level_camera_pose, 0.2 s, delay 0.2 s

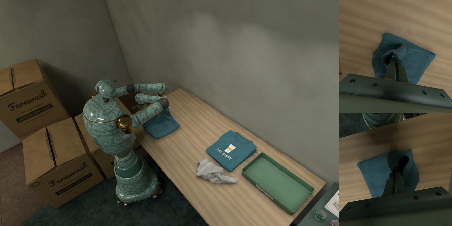R -407 1254 1379, -1 100 0, -59 0 81, 4. L -236 1255 1504, -1 100 0, 59 0 -81, 5. Base. Camera 1428, -10 67 74, 99 14 0
R398813595499600500441500581004 L441814626499600500559500419005 B500500500

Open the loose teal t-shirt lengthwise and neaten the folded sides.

R399813594499600500441500581005 L441814626499600500559501419005 B490457488
